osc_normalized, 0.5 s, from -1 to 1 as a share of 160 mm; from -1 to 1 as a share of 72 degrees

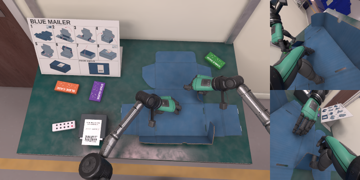R 651 -72 838, 15 4 -99, 23 97 7, 21, tips 17 25 103, 16 79 107, 6 44 74, -10 40 66, -22 39 60. L 553 66 795, 3 -2 -100, -10 100 -2, 96, tips 16 10 122, 21 -106 124, 5 -108 125, -13 -107 122, -28 -104 102. Base. Camera 210 209 1848, 40 1 -91, 1 -100 0

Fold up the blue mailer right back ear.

[0.021, 0.228, -0.256, -0.003, 0.001, -0.114, 0.42, -0.009, -0.048, 0.021, 0.000, 0.000, 0.000, 0.000, 0.000, 0.000, 0.000, 0.000, 0.000, 0.000, 0.000, 0.000, 0.000, 0.000, 0.000, 0.000, 0.000, 0.000, -1.00, 0.000, 0.000, 0.000, 0.000, 0.000, 0.000, -0.003, 0.007, 0.002, 0.000, 0.000, 0.000, 0.000, 0.000, 0.000, -0.001, -0.004, -0.002]
